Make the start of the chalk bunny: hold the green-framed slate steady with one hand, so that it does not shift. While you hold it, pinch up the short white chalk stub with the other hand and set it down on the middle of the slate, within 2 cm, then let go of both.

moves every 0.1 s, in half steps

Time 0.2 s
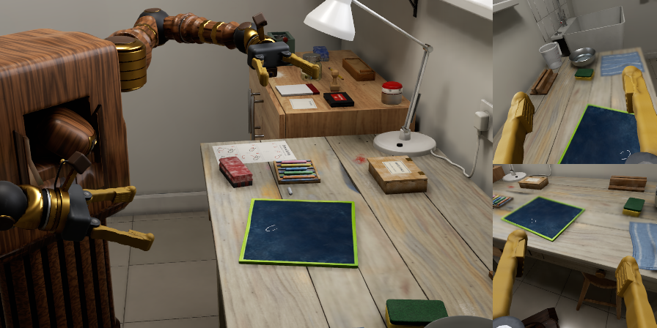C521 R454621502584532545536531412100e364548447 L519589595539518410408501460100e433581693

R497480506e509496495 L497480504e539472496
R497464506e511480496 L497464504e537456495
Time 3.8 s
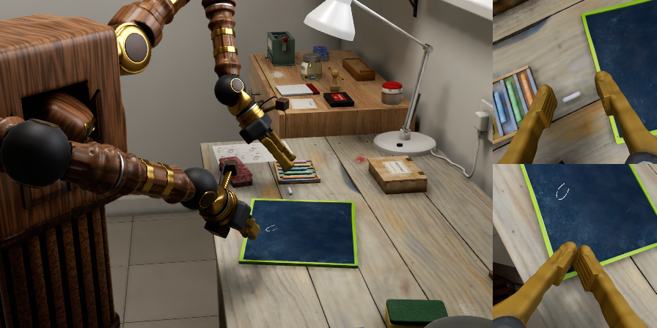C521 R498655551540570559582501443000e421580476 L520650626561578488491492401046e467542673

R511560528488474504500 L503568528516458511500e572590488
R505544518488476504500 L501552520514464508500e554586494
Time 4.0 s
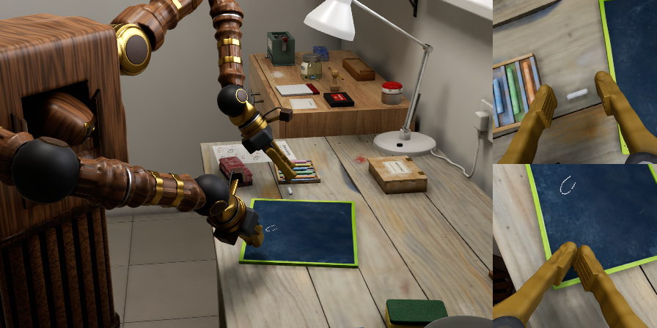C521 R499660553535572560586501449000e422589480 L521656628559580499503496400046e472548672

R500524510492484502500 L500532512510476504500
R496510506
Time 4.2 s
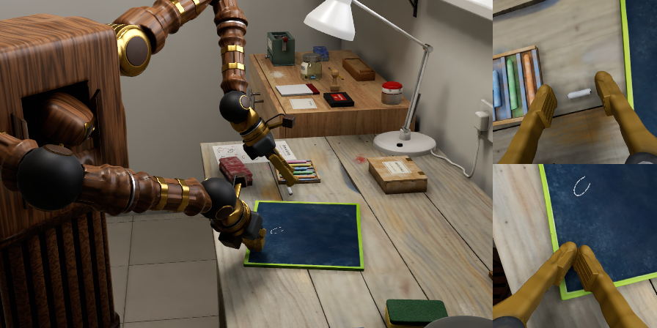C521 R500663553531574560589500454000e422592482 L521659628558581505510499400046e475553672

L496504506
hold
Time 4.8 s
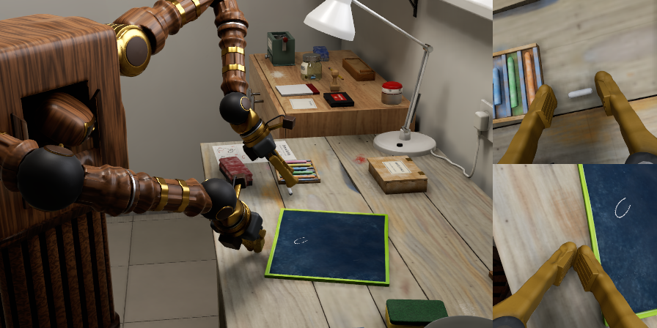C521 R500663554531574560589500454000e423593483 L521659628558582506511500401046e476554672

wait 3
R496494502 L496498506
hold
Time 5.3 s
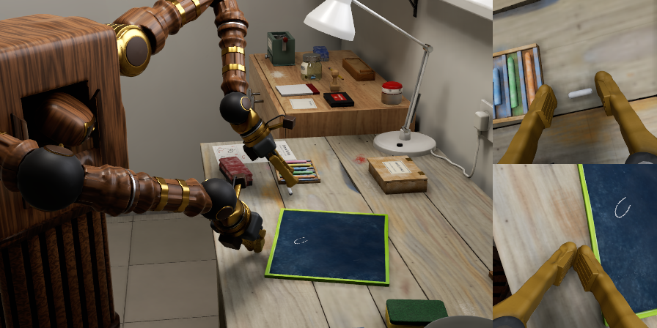C521 R500663554531574560589500454000e423593483 L521659628558582506511500401046e476554672

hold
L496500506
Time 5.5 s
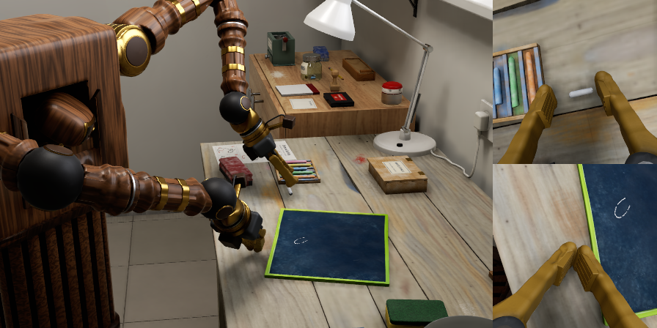C521 R500663554531574560589500454000e423593483 L521659629558582506511500401046e476554672

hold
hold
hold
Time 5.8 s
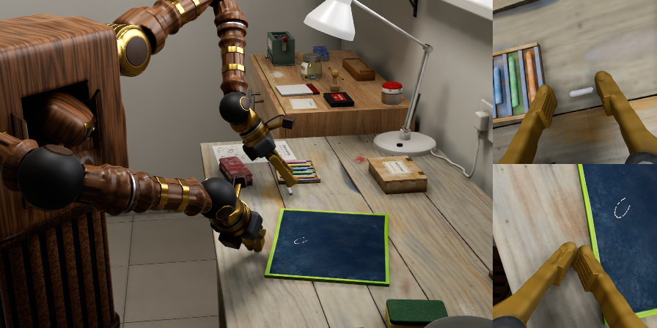C521 R500663554531574560589500454000e423593483 L521659629558582506511500401046e476554672

R512490486500504500500
R529484469500508498500
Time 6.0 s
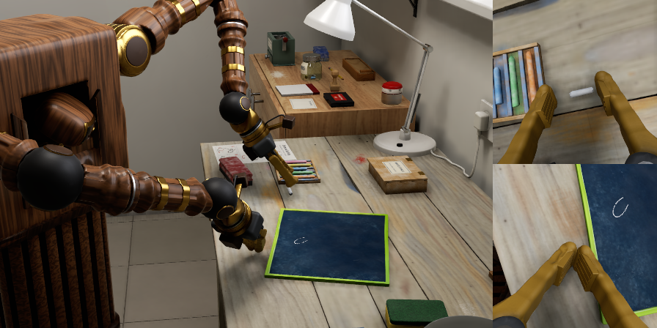C521 R501662552532574560588500453000e423593483 L521659629558582506511500401046e476554672

R546486449500510498500
R552492442500510498500
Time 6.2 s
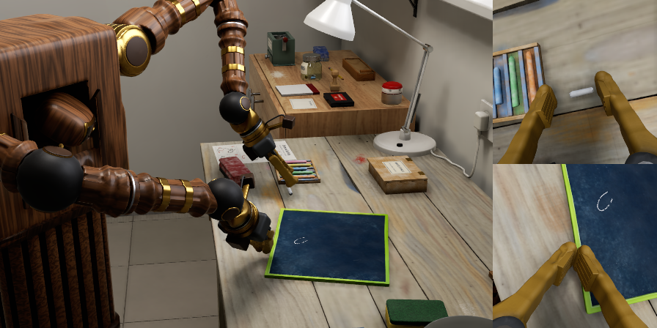C521 R505661548534573559587500450000e422593482 L521659629558582506511500401046e476554672

R550500444500510498500
R539504455502510500500
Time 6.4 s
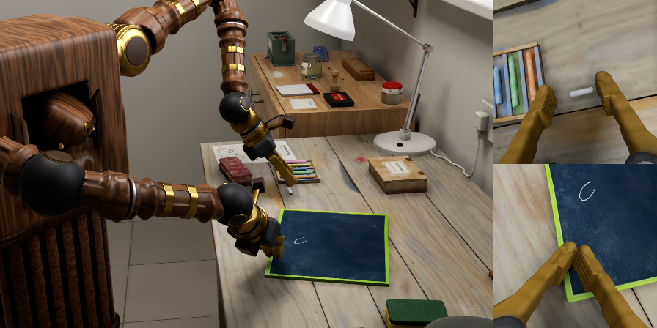C521 R510661543535573558586500448000e422595483 L521659629558582506511500401046e476554672

R523504471
R508502486
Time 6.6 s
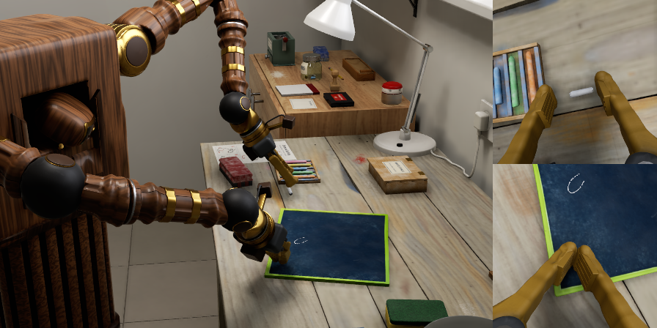C521 R512662541536573558585501447000e422597485 L521659629558582506511500401046e476554672

R500498498498502498500
R496498502498502498500
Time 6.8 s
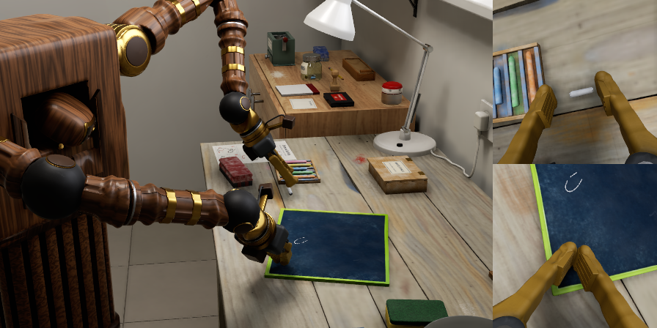C521 R512662540536573558584500446000e422598485 L521659629558582506511500401046e476554672

hold
hold
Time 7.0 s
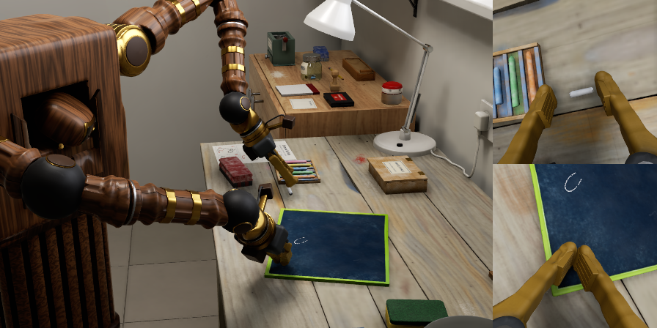C521 R512663540537573558584500446000e422597485 L521659629558582506511500401046e476554672

hold
R494498502
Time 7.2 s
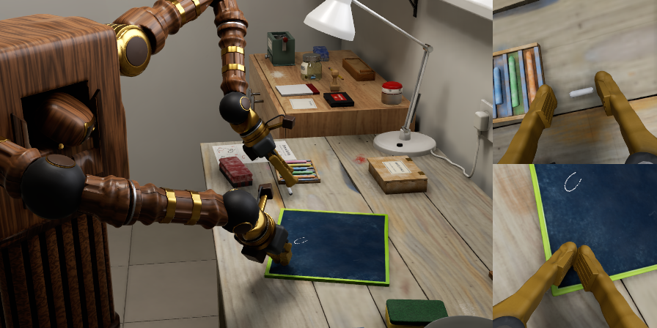C521 R512663540537573558584500446000e422597485 L521659629558582506511500401046e476554672

R494506502
R494510502
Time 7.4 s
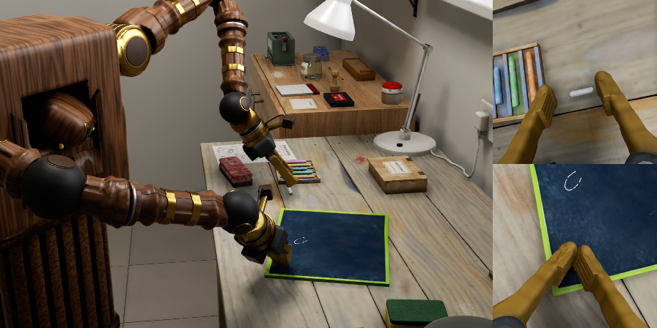C521 R512663540537573558584500446000e422598485 L521659629558582506511500401046e476554672

R494510502
R494508502
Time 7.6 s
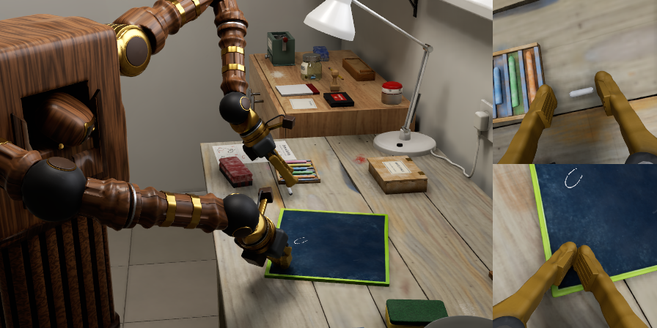C521 R512665540537573558584500446000e422599486 L521659629558582506511500401046e476554672

R494506502
R494506502
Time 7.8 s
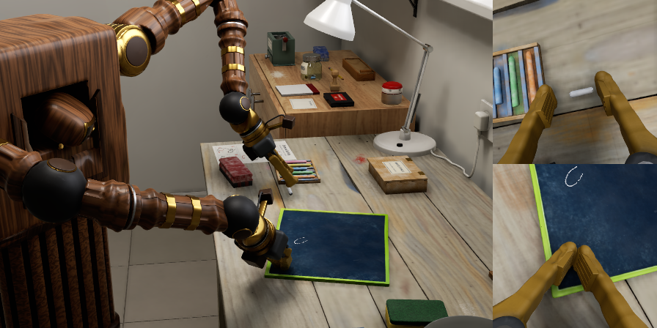C521 R512665540537573558584500446000e422599486 L520659629558581506511500401046e476554672

R494506502
hold
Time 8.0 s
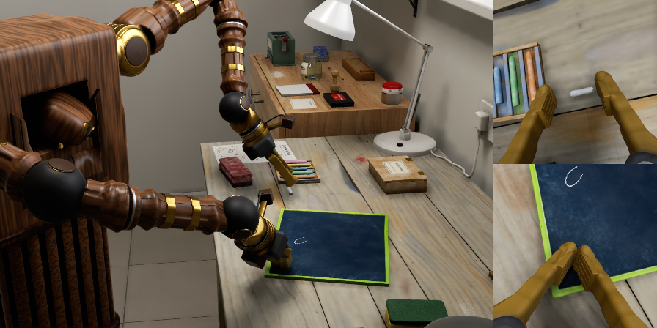C521 R512665540537573558584500446000e422600486 L520659629558581506511500401046e476554672

hold
hold
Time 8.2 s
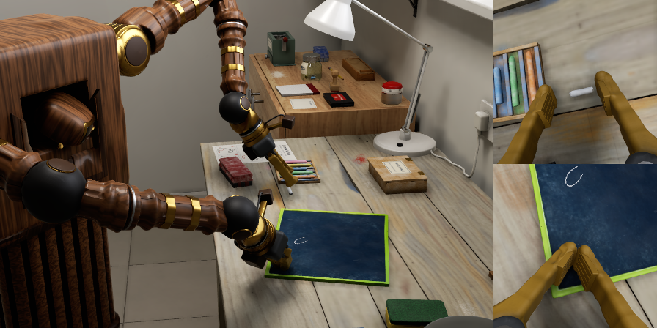C521 R512665540537573558584500446000e422600486 L520659629558581506511500401046e476554672

R494508502 L502514502
R494506502 L506530500
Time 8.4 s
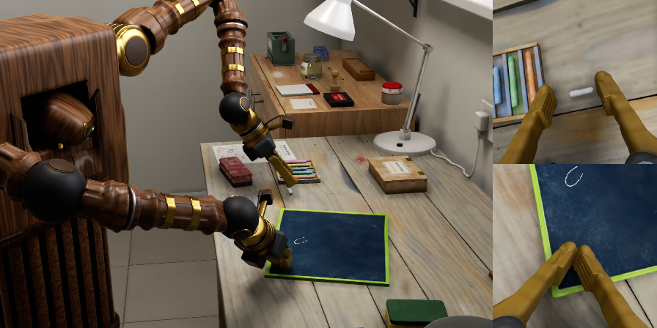C521 R512665540537573558584500446000e422600486 L521660629558581506511500401046e476554672

L506538498
R494504502 L504536500
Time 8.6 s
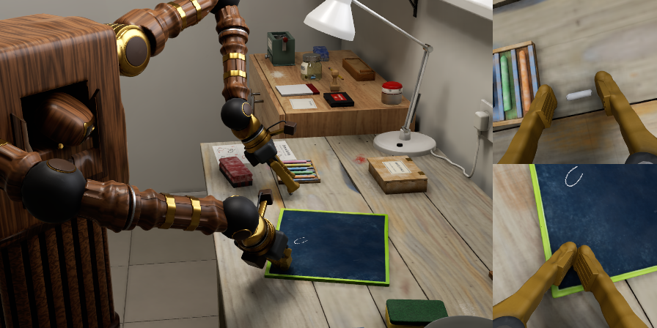C521 R512665540537573558584500446000e422600486 L522663628558581506511500401046e477558672

L500526502
R494502502 L498518502
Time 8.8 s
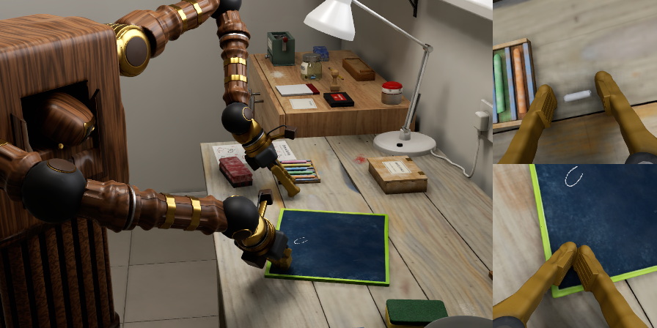C521 R512665540537573558584500446000e422600486 L522666628558581506511500401046e477561673

L498510504
hold
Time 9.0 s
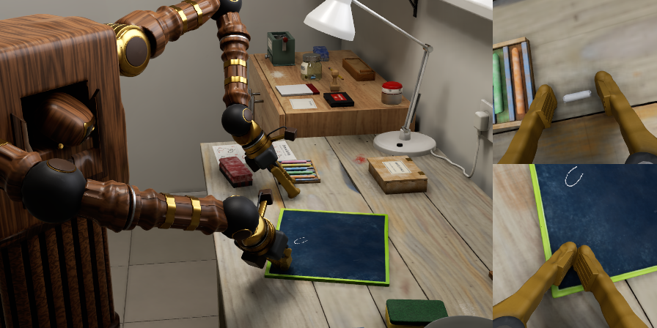C521 R512665540537573558584500446000e422600486 L522666628558581506511500401046e477562673

hold
L498504504500498500490
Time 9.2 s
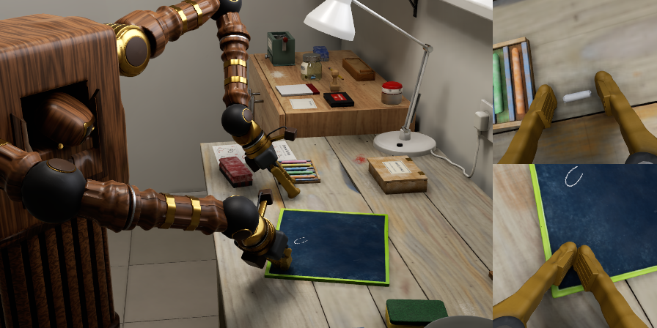C521 R512665540537573558584500446000e422600486 L522666628558581506511500401046e477562673

R494504502 L498504504500498500490
L498504504500498500490
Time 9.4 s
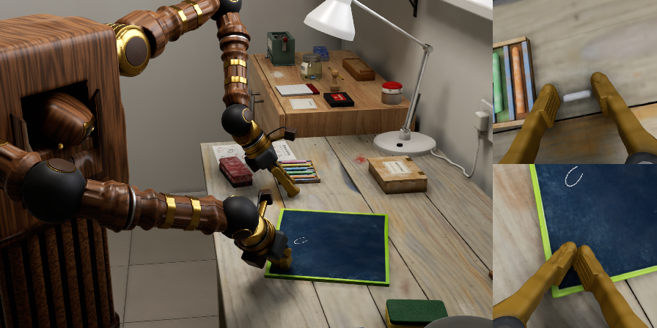C521 R512665540537573558584500446000e422600486 L522666628558581507512500401036e477562673

L498504502500500500492
hold
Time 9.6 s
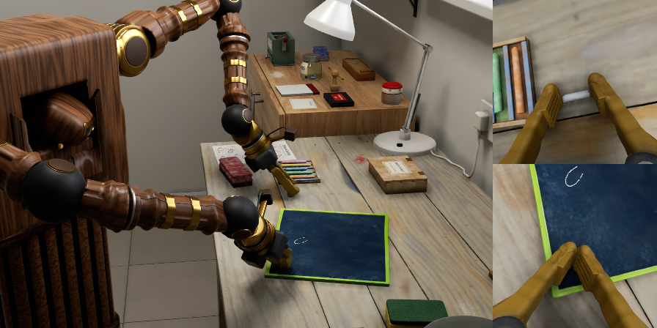C521 R512665540537573558584500446000e422600486 L522666628558581507512500401031e478562673

L498504504500500500496
L498502504
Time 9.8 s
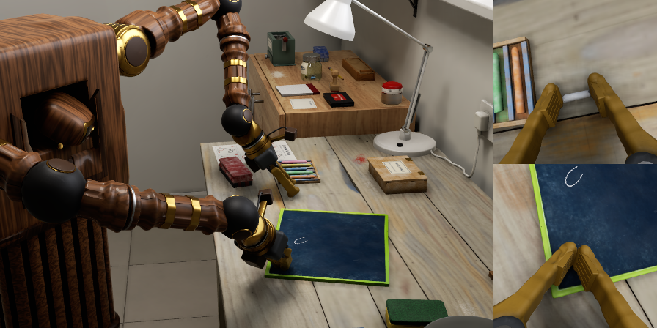C521 R512665540537573558584500446000e422600486 L522666628558581507512500401031e478562673

L498492504
L498480502
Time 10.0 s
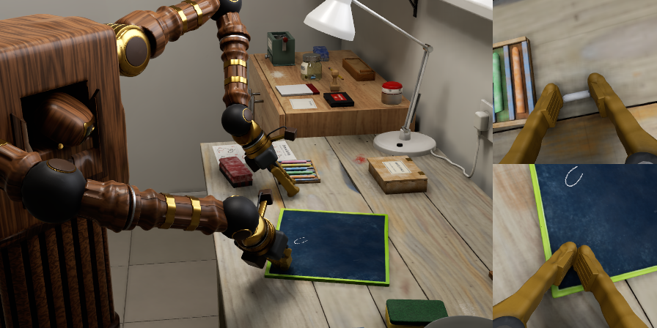C521 R512665540537573558584500446000e422600486 L522666628557582507512500401031e477562673

L500464498
L502454492
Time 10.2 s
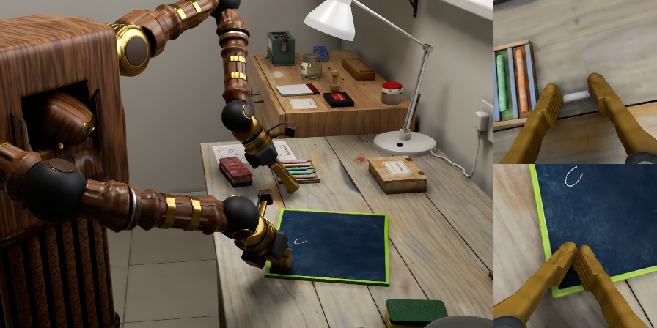C521 R512665540537573558584500446000e422600486 L522663628558581507512500401031e477560673

L502462492
hold
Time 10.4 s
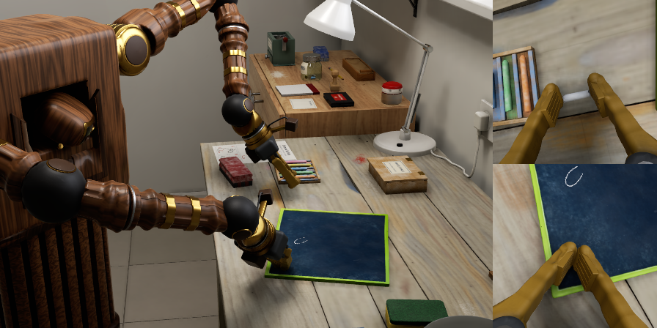C521 R512665540537573558584500446000e422600486 L522659627557582507512500401031e476557673

hold
hold
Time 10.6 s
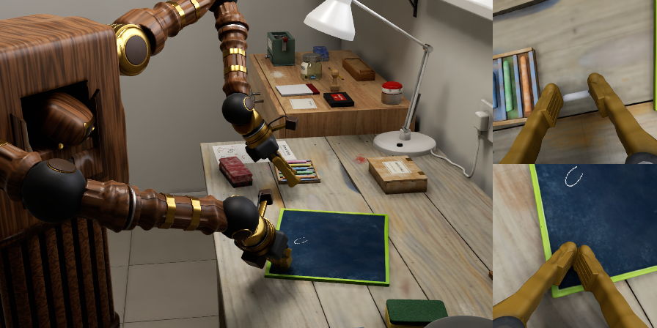C521 R512665540537573558584500446000e422600486 L522659626557582507512500401031e476557673

hold
L505488478500510498500e504538508
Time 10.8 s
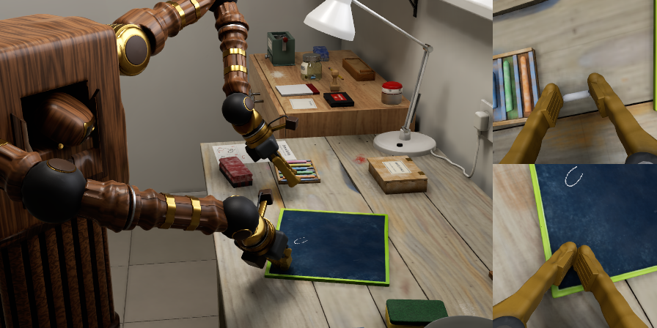C521 R512665540537573558584500446000e422600486 L522659626558581507512500401031e476557673

L512476450500518498500e504554510
L521468419500522500500e508586512
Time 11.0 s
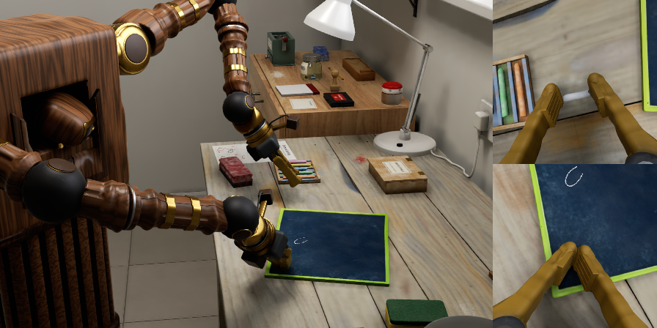C521 R512665540537573558584500446000e422600486 L523657622558581504507500400031e475558674

L525466397500522500500
L528472385498522500500
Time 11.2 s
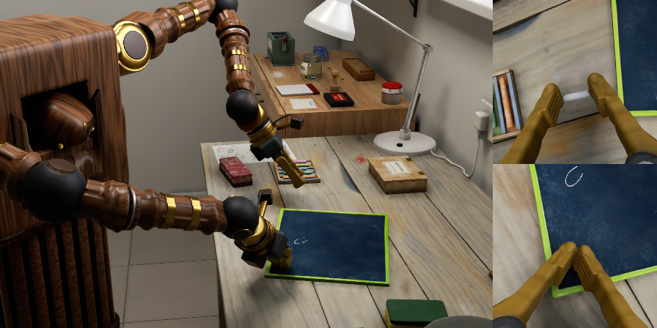C521 R512665540537573558584500446000e422600486 L526654613558582500501500400031e475564675

L530478379498522498500
L530484377498520498500
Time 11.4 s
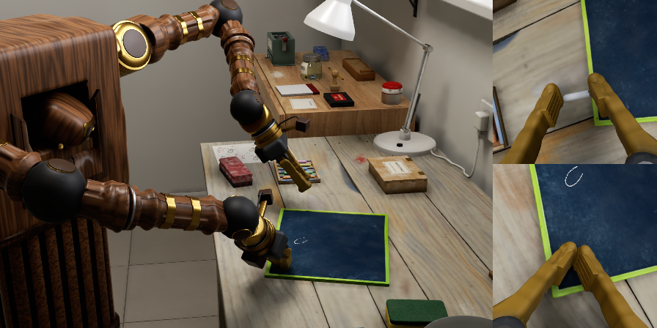C521 R512665540537573558584500446000e422600486 L528653603558581496494500400031e478571674

L530490375498520496500e560636434
L530498375500520496500
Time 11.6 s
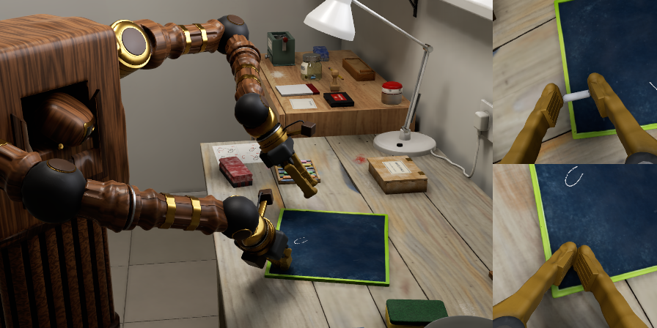C521 R512665540537573558584500446000e422600486 L531652593558581493489499401031e482581670

R494502502 L530506375500520496500
L530518377500520496500
